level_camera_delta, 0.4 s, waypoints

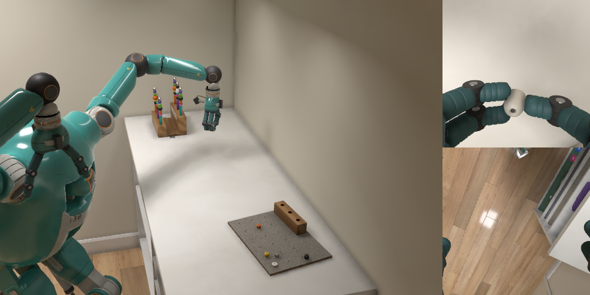R -397 606 1084, -1 100 0, 71 0 70, 126, tips 0 -75 146, 12 74 147, -12 74 147. L -33 842 1951, -1 100 -1, 40 1 92, 10, tips 0 15 129, 12 -13 131, -12 -12 130. Base. Camera 1772, 0 43 90, 100 0 0

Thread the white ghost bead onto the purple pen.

R500501499500500500500 L501500499501500501490t500498499i500504498m500501499 B465544502
